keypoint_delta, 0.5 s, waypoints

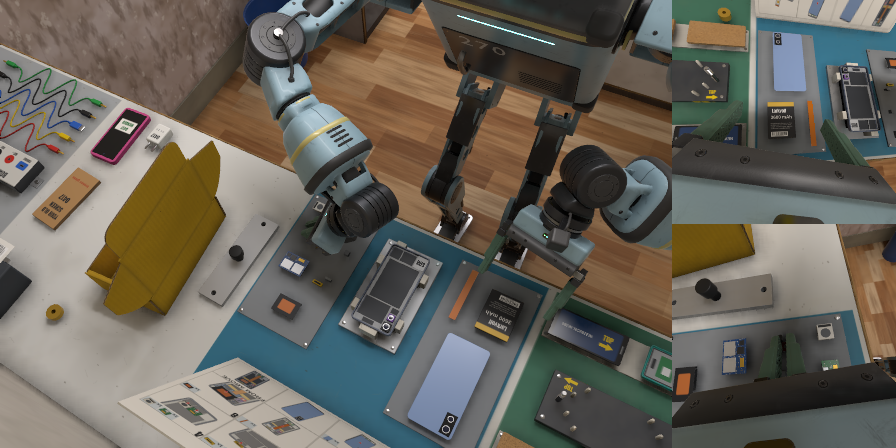R -155 964 529, -58 77 27, 42 -1 91, 8. L 190 876 357, -44 77 -47, -73 0 68, 110. Base. Camera 1836, -10 87 49, 99 11 0

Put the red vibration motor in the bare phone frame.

R506476513496499473483499468 L500500500501500501499500499 B500500500
